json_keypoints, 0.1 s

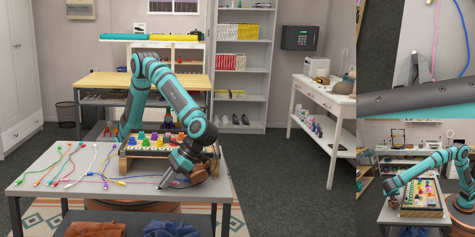R 675 550 17, 39 -45 -80, -76 -65 0, 12. Camera 1610 1023 568, -87 -39 -29, -42 91 2
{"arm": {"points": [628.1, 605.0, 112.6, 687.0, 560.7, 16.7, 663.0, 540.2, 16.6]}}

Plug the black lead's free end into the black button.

{"arm": {"points": [624.8, 606.6, 135.7, 677.7, 560.5, 37.9, 662.2, 547.2, 37.9]}}
